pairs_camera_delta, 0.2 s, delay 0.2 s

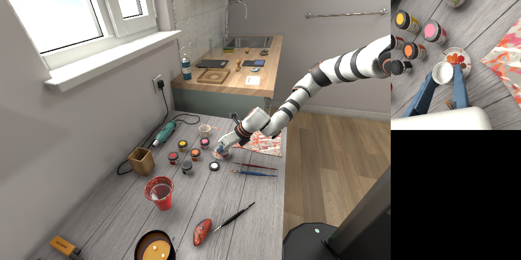R 139 74 795, -39 55 73, 74 -29 61, 43. Camera 1345, -9 -79 -60

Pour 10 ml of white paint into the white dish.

position x=-2 y=+6 z=-5 rotation rx=-10.7 ry=+17.1 rz=+12.0 grip=-6
